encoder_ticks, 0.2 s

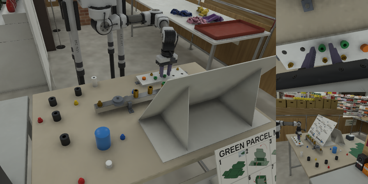R joints -96 91 88 118 89 91 156, 582 265 889, 0 1 -100, 4 -100 -1, 37. Torso joints 620. Base. Camera 1413 -265 1482, -73 32 -60, 39 92 2
951,3079,3055,3387,3060,3088,3828,37,620,0,0,2048

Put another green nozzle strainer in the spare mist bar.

952,3077,3059,3387,3064,3086,3827,37,620,0,0,2048
